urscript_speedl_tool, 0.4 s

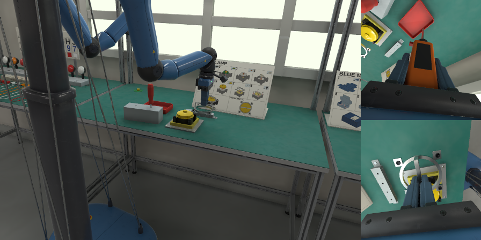R 129 434 1225, -2 100 1, -36 0 -93, 7. L -152 245 1475, 26 96 8, -27 -1 96, 46. Base. Camera 567, 1 40 92, 100 -3 0

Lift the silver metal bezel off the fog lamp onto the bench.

speedl(in_tool([0.225, -0.006, -0.002, 0.00, 0.00, 0.00]), a=5) # right
rq_move(254) # right
speedl(in_tool([0.000, 0.000, 0.000, 0.00, 0.00, 0.00]), a=5) # left
rq_move(156) # left
set_base([0.000, 0.000, 0.000])
